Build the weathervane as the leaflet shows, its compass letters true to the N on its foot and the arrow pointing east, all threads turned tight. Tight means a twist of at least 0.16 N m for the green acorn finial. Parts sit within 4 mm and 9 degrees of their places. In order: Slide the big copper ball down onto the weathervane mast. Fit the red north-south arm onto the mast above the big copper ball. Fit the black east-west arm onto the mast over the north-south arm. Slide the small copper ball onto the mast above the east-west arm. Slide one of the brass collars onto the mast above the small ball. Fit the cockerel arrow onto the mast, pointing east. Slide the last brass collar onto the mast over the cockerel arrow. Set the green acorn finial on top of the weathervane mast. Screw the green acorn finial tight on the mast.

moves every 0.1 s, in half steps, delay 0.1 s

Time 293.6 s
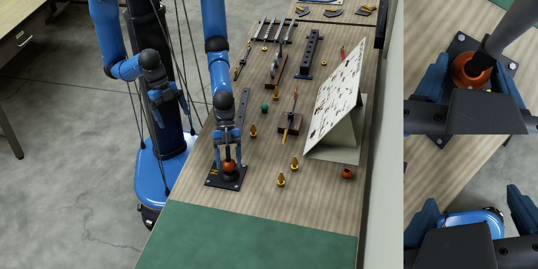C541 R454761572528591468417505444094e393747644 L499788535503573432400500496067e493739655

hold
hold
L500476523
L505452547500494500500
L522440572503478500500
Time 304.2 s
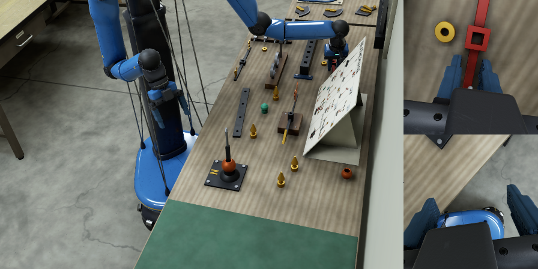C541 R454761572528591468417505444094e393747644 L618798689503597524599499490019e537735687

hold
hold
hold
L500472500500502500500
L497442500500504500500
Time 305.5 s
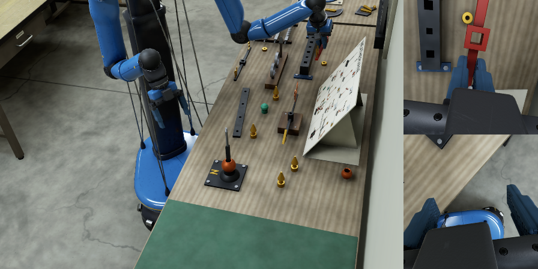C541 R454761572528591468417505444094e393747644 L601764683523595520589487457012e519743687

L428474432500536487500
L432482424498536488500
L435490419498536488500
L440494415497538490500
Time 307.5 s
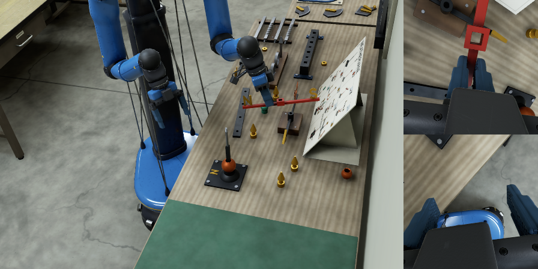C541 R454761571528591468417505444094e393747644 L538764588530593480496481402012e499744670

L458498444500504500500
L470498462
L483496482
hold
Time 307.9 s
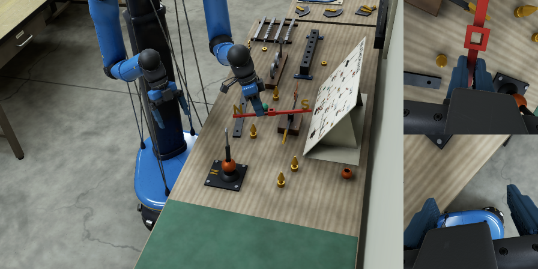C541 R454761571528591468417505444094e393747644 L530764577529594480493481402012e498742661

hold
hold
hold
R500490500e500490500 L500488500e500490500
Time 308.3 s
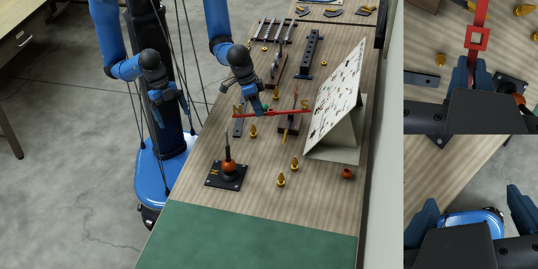C541 R454761572528591468417505444094e393747644 L529764577529594480493481402012e498742661

R500474500e500476500 L500472500e500474500
R498460501e500462500 L500458500e499462498
R498450501e503458498 L500448503e500458497
R498450501e502458496 L500448503e500456497
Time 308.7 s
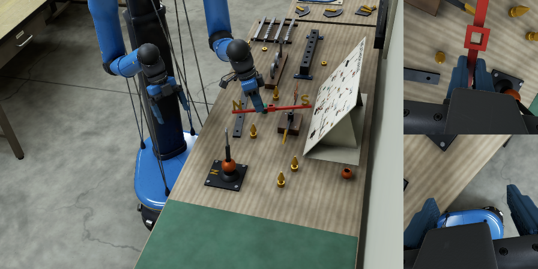C541 R454754571528591468417505444094e393742644 L530757577529594480493481402012e498737660

R498454501e502458499 L500452500e500458497
R500458500e500460500 L500456500e499458498
R500460500e500458500 L500458500e500458500
R501468502e495458504 L498466501e498460504
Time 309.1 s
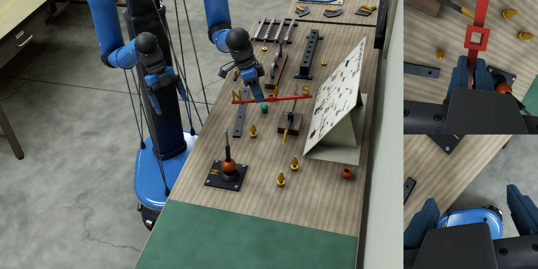C541 R454744571528591468417505444094e394733643 L530747577529594480493481402012e498727660

R500482503e495470507 L498480501e498472504
hold
hold
hold
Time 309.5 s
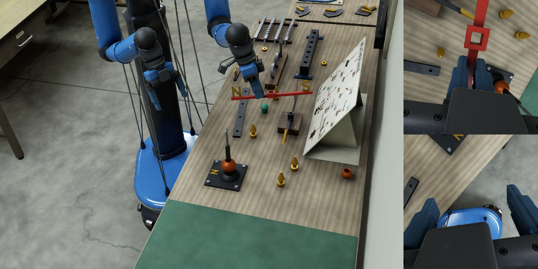C541 R454741572528591468417505444094e393727644 L529744577529594480493481402012e498721661

L500496500
hold
B499497500
B496489500
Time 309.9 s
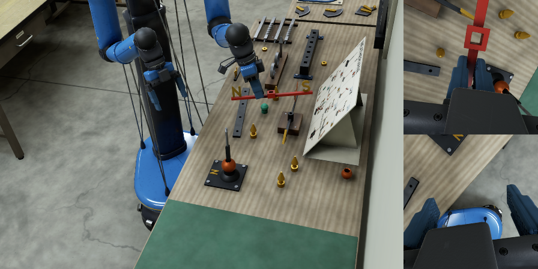C541 R454741572528591468417505444094e393727644 L529744577529594480493481402012e498722661

L497496500500500497500 B493479500
B490470500
B488463500
B486458500
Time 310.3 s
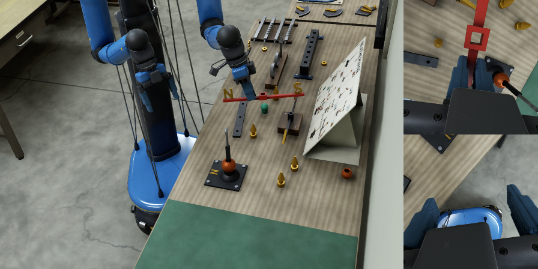C541 R445741569527591468417505444094e385727642 L520744575529593480493481402012e490722659

B486457500
B486459500
B487462500
B489467500
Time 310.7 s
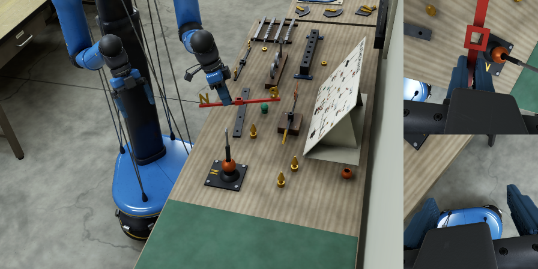C541 R424741564528591468417505444094e366727637 L500744570530593480493481402012e470722654

B492475501
B495484500
hold
hold
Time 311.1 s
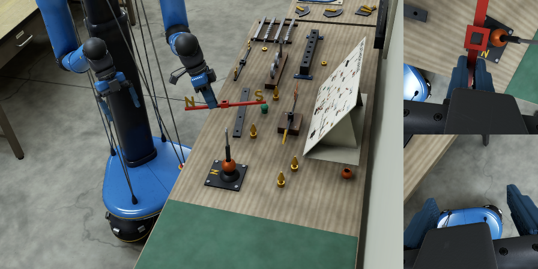C541 R414741561528590468418506444094e354727634 L489744567530593480493481402012e458722651

L508500504
hold
hold
hold
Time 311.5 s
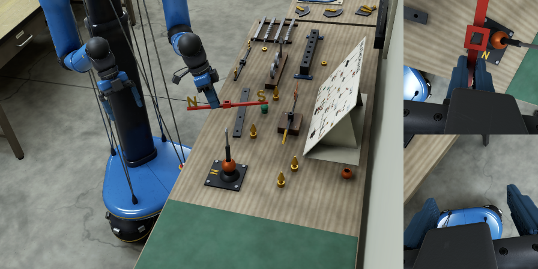C541 R416741562527591468417505444094e354727634 L491744568529593480493481402012e459722651

hold
hold
hold
hold
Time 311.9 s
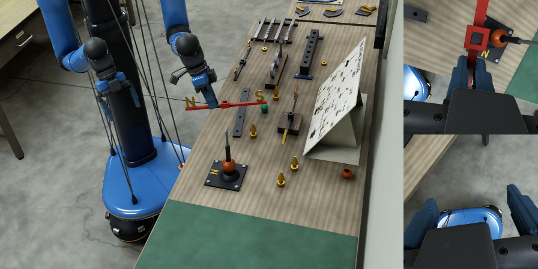C541 R414741562528591468417505444094e354727634 L490744567530593480493481402012e458722651

L500492477503504500500
L496484450508508501500
L494476428514514502500
L495474420518518503500
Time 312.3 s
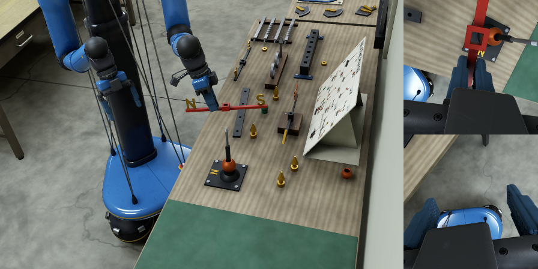C541 R415741562528591468417505444094e354727634 L490742560528595483489486402012e460719645

L499476419518518503500
L501482425516516500500
L504488443510512500500
L501492463506508501500
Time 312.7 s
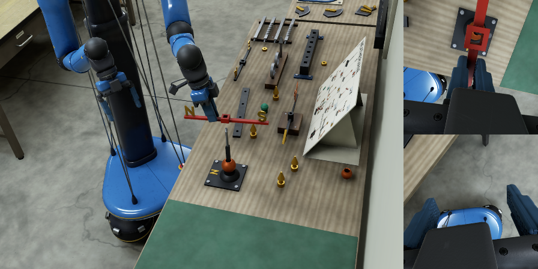C541 R415741561528591468417505444094e354727634 L490739543524597493477499403012e462706625

L499494483
hold
hold
hold
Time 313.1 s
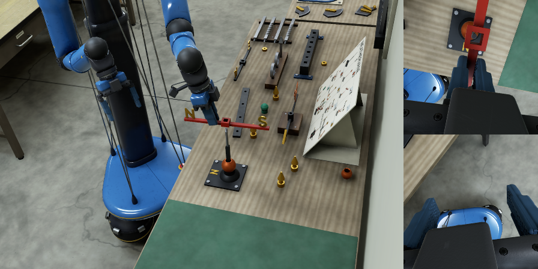C541 R415741562528591468417505444094e354727634 L490738539523597494474500403012e463701619

L500508503500506497500
L499518506500510497500
L498522507
L500526503500502500500
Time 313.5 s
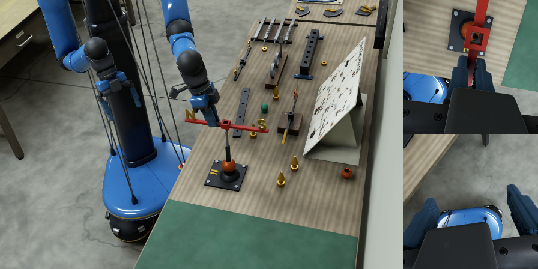C541 R415741562528591468417505444094e354727634 L490741540524597493470500405012e463702621

L498544501
L498562501
L498566501499500498500
L500556500
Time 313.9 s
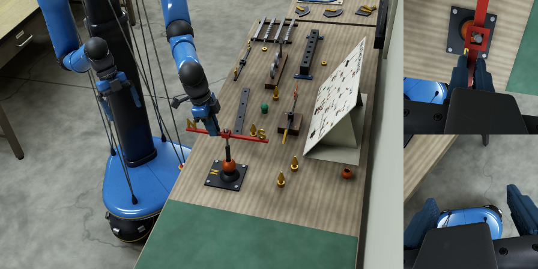C541 R415741562528591468417505444094e354727634 L490752540523597493470501405012e463703622

L500542500
L498530501
L498530501
L498540501
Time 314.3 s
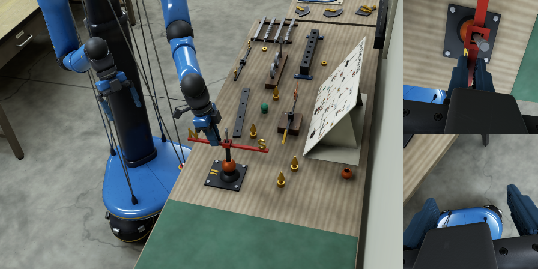C541 R415741562528591468417505444094e354727634 L490762540524597493470500405012e462704623

L498556501
L498566501
L498556501
L498536501
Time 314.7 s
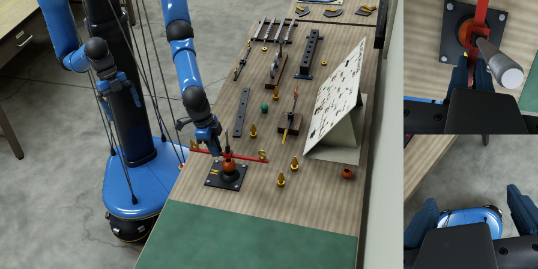C541 R415741562528591468417505444094e354727634 L490775540524597493470500405012e463703622

L498514501
hold
hold
L498500501500500500520
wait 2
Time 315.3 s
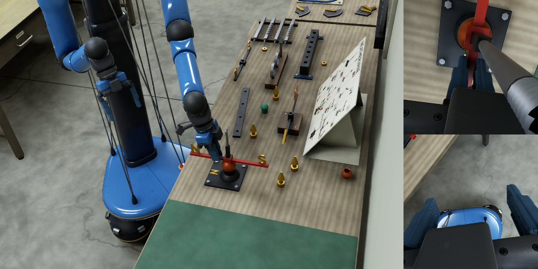C541 R415741562528591468417505444094e354727634 L490778540524597493470500405012e463702621

L500498500
hold
hold
hold
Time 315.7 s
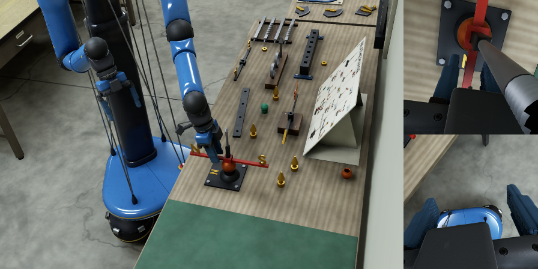C541 R415741562528591468417505444094e354727634 L490778540524597493470500405032e463702621

hold
hold
hold
L495474507500502500500
L494446515500506500500
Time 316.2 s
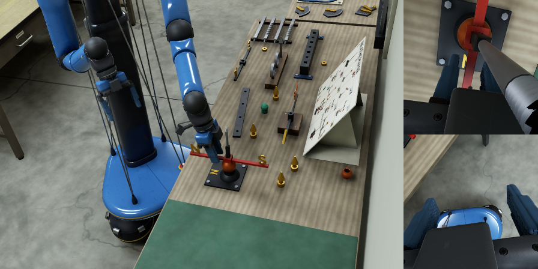C541 R415741562528591468417505444094e354727634 L490778540524597493470500405032e463702621

L507434538500512500500
L524438565500518500500
L536450584500522500500
L543464593501522502500
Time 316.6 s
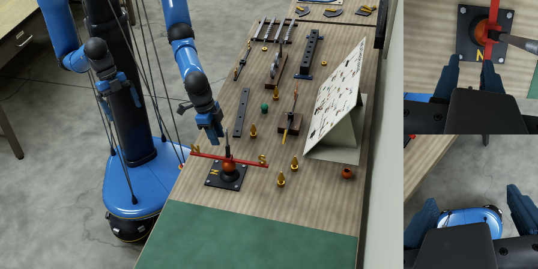C541 R415741562528591468418505444094e354727634 L493764550523597490460500409032e462711632

L546476596503524500500
L544484598502526499500
L541490600502528499500
L537494601500528500500
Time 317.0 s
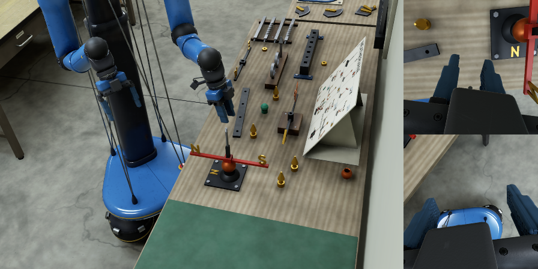C541 R415741562528591468418505444094e354727634 L502759571520597486443500418032e463721650

L537496601500528500500
L537500604502530499500
L533504602502530499500
L530504602502530499514
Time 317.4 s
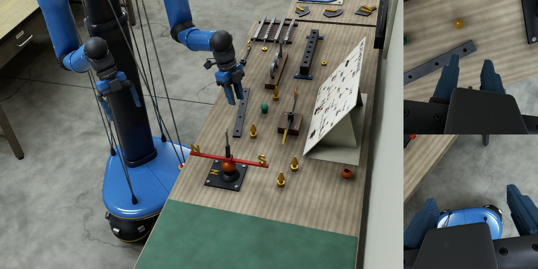C541 R415741562528591468418505444094e354727634 L510759594517597481426500433032e461726667

L528506603502532499500
L527508604502532499500
L525510603500532500500
L524512604500532500500
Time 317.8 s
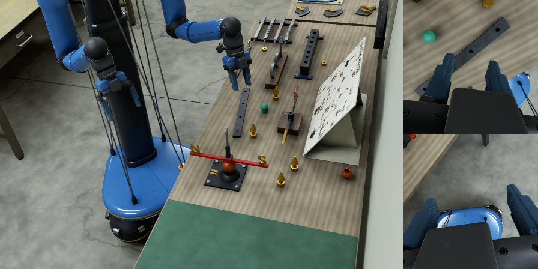C541 R415741562528591468418505444094e354727634 L516760616512597478412500452046e455728681

L519514605502532499500
L517514604502532499500
L517514604503530500500
L515518606503530500500
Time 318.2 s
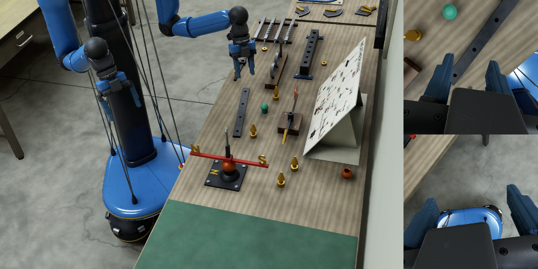C541 R415741562528591468418505444094e354727634 L520763639506597475403500475046e447728686

L513520607502530499500
L511520607502530499500
L508520606503528500500
L506522607503528500500
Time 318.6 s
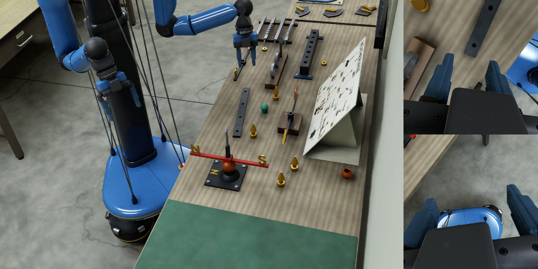C541 R415741562528591468417505444094e354727634 L522767662501597474400500498046e444727684

L505524609503526500500
L505524609503524500500
L503524607503524500500
L501526607503522500500
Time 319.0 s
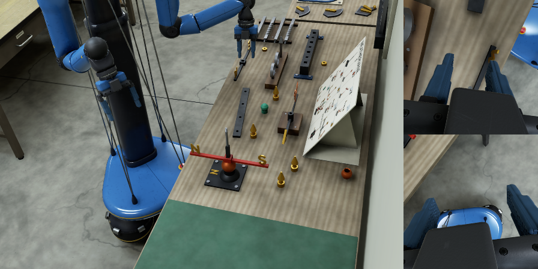C541 R415741562528591468417505444094e354727634 L523772686496597475401500517046e448728682

L498528607503520500500
L498530607503516500500
L498530601
L499530592503502500500
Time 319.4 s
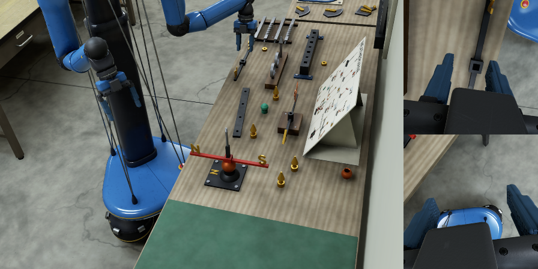C541 R415741562528591468418505444094e354727634 L522778709493597476405501530046e455728685

L500526571
L503518549
L502510524
hold
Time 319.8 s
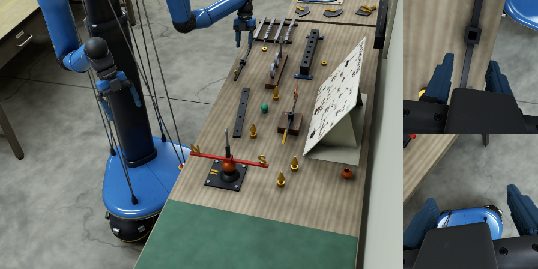C541 R415741562528591468417505444094e354727634 L522783722493597476405500530046e461727690

hold
L503498500
L503502500500500500487
L502522499
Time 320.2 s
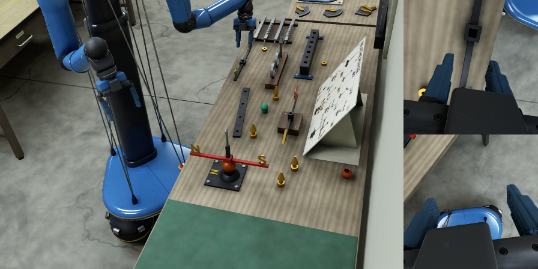C541 R415741562528591468417505444094e354727634 L522783722493597477405500530046e461727690

L503544498502502499500
L503554498
L502554499
L500542500
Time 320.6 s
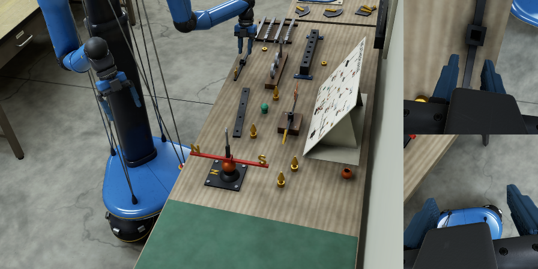C541 R415741562528591468417505444094e354727634 L523793722493597477405500531033e462727690

L500528500
hold
L498502501
hold
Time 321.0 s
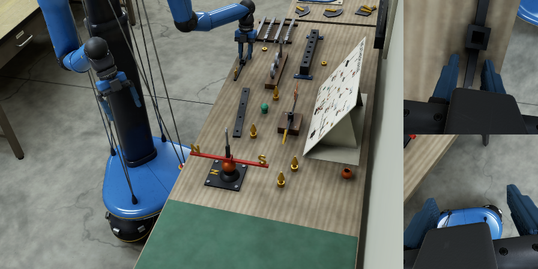C541 R415741562528591468417505444094e354727634 L523798722493597477405500531033e463727691

L500500500500500500467
hold
hold
hold
hold
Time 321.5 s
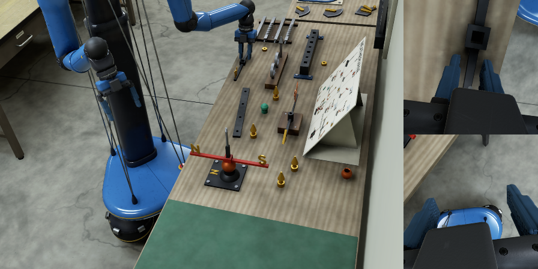C541 R415741562528591468417505444094e354727634 L523798722493597477405500531022e463727691

hold
hold
hold
L503472495
L506442485
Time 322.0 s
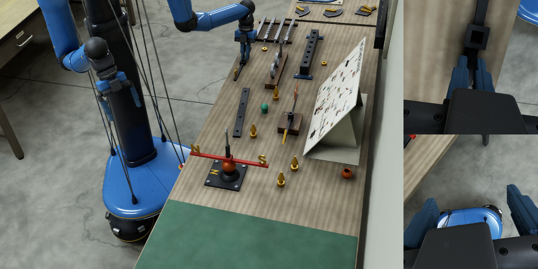C541 R415741562528591468417505444094e354727634 L523798722493597477405500531012e463727691

L514424463
L524420440500498497500
L530426422499498496500
L528438414499500496500
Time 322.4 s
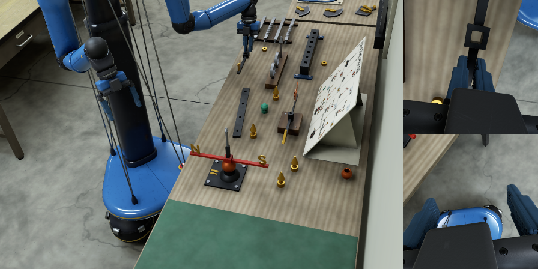C541 R415741562528591468417505444094e354727634 L527782712495598479405501530012e460727688

L527446409498500494500
L526450405497498492500
L522454403497498492500
L518454401495498491500
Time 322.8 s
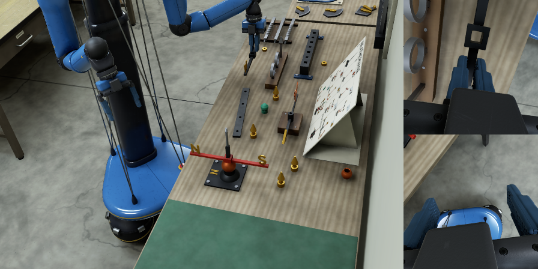C541 R415741562528591468417505444094e354727634 L533770692500598479404506529012e458728685

L516456398495498491500
L513458398494500492500
L510460397492500493500
L506462395491498495500
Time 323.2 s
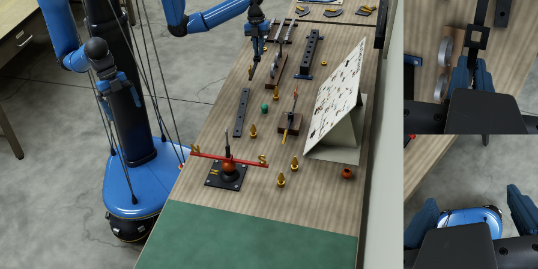C541 R415741562528591468417505444094e354727634 L536761670506597476405513528012e456728683

L502462393491498495500
L499462393492500496500
L497464393492500499500
L492466394491500502500
